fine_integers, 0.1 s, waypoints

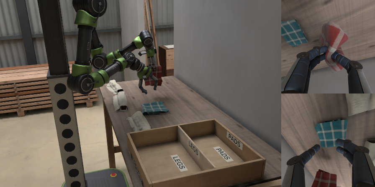R 398 -94 152, 27 4 -96, -94 20 -26, 41, tips 0 -30 145, 12 29 147, -12 29 147. L 496 138 218, 12 -6 -99, 43 90 0, 6, tips 0 14 144, 12 -9 146, -12 -9 146. Base. Camera -28 -1527 685, 23 91 -35, 96 -26 -4
39842,-9424,15162,-18350,22371,-2058,4143,0,-2966,14537,1151,2873,14691,-1152,2901,14693,49613,13840,21793,6651,29328,-448,610,0,1392,14439,1152,-938,14565,-1152,-917,14633,0,0,0

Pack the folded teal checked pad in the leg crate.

37534,-8913,12520,-18242,21856,-3298,4168,0,-3024,14612,1151,2887,14685,-1152,2915,14687,49661,13811,21793,6670,29324,-442,0,0,167,13929,1152,-8,14168,-1151,75,14188,27,-57,0
